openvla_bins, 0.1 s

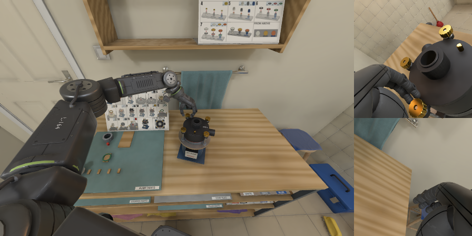R 478 75 264, 0 74 67, 31 -64 71, 81, tips 13 -10 103, 18 89 104, 3 90 105, -11 90 102, -24 88 86. L 53 -16 602, 0 74 67, -99 -7 7, 28, tips 12 -19 104, 19 -60 105, 5 -60 105, -8 -33 54, -18 -33 47. Base. Head 18 42. Camera 616, 0 -74 -67

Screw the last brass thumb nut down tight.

128 128 128 128 128 128 255 128 128 128 128 128 128 128 128 128 128 128 128 128 128 128 127 128 128 130 109 111 90 128 128 128 128 128 128 128 128 128 128 128 127 127 127 127 128 128 128 128 128
